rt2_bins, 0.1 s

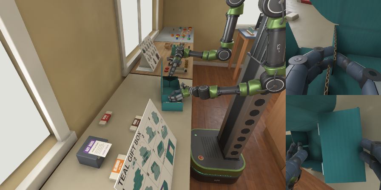R 460 -141 965, 34 56 -75, 1 -80 -60, 89, tips 0 -54 146, 12 53 147, -12 52 146. L 473 102 903, 91 6 -40, 7 -100 1, 0, tips 0 8 144, 12 -5 146, -12 -6 146. Base. Camera 558 1027 1554, 10 -82 -57, -99 -10 -3

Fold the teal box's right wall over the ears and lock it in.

0 128 118 126 128 128 128 86 128 128 128 128 128 128 128 128 128 128 128 128 128 128 128 255 128 128 128 128 128 128 128 128 128 128 128 128
